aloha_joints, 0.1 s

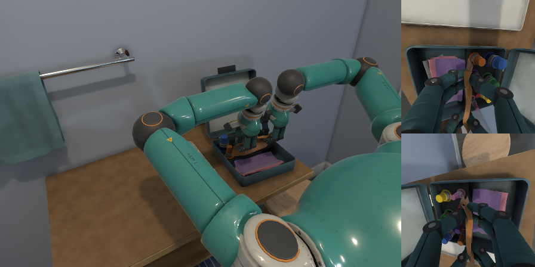R joints 126 74 -66 131 91 -96 -82, 462 -161 93, 31 -6 -95, -93 20 -32, 0, tips 0 -8 144, 12 6 145, -12 6 145. L joints 136 39 -74 107 -94 90 85, 483 -61 93, 32 -8 -94, 92 -20 33, 0, tips 0 7 143, 12 -6 145, -12 -7 145. Torso joints 267. Camera -40 427 593, 71 -45 -54, -56 -83 -5
[2.366, 0.682, -1.286, 1.859, -1.641, 1.576, 1.489, 0.00, 0.000, 0.007, 0.143, 0.012, -0.006, 0.145, -0.012, -0.007, 0.145, 2.197, 1.298, -1.156, 2.289, 1.588, -1.683, -1.437, 0.00, 0.000, -0.008, 0.144, 0.012, 0.006, 0.145, -0.012, 0.006, 0.145, 0.267]

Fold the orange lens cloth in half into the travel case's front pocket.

[2.363, 0.685, -1.287, 1.874, -1.643, 1.576, 1.500, 0.00, 0.000, 0.005, 0.142, 0.012, -0.004, 0.144, -0.012, -0.004, 0.144, 2.215, 1.303, -1.182, 2.304, 1.591, -1.667, -1.423, 0.00, 0.000, -0.005, 0.142, 0.012, 0.004, 0.144, -0.012, 0.003, 0.144, 0.267]
